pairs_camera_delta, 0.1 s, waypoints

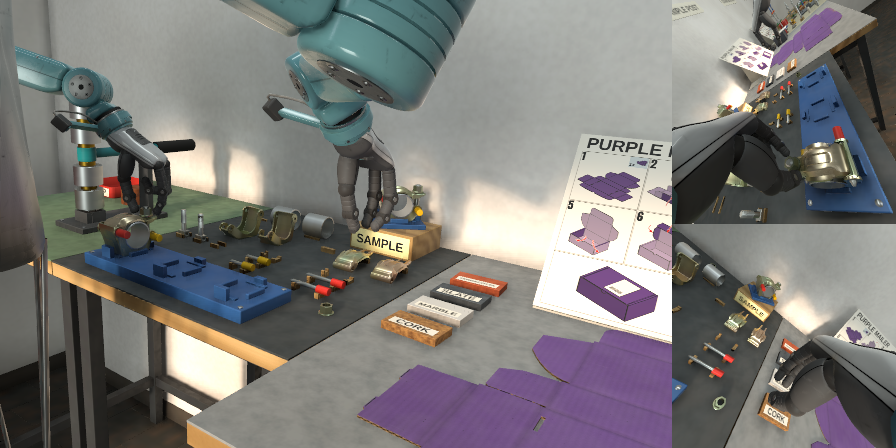R 36 -4 772, -6 96 25, 70 -14 70, 17, tips 15 31 124, 21 63 125, 4 63 125. L -334 -31 993, -5 97 26, -99 -8 11, 14, tips 16 -26 124, 15 -67 125, 6 -44 74. Base. Camera 335, 6 -97 -25

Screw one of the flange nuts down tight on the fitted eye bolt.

R: position x=-1 y=+0 z=+0 rotation rx=-0.5 ry=-0.1 rz=+0.3 grip=+1 thumb thumb_x=+0 thumb_y=+1 thumb_z=+0 index index_x=+0 index_y=+1 index_z=+0 middle middle_x=+0 middle_y=+0 middle_z=+0 | L: position x=+0 y=+0 z=-1 rotation rx=+0.1 ry=-1.4 rz=-0.4 grip=-3 thumb thumb_x=+0 thumb_y=-4 thumb_z=+0 index index_x=+0 index_y=+4 index_z=+0 middle middle_x=+0 middle_y=+0 middle_z=+1 | base forward=+0 left=+0 turn_left=+0.0
